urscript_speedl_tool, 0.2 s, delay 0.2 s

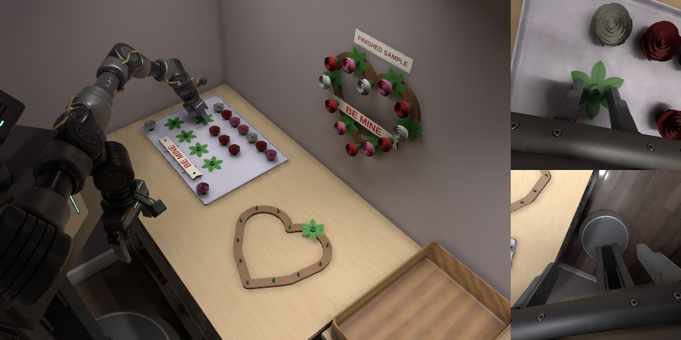R -272 772 548, 0 100 0, -22 0 -98, 110. L -242 1168 1428, 26 94 22, 64 0 -77, 35. Base. Camera 1190, -1 72 69, 100 2 0

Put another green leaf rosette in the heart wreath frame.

speedl(in_tool([0.000, 0.000, 0.000, 0.00, 0.00, 0.00]), a=5) # right
rq_move(0) # right
speedl(in_tool([0.001, -0.002, 0.001, 0.00, 0.00, 0.00]), a=5) # left
rq_move(255) # left
set_base([0.000, 0.000, 0.00])
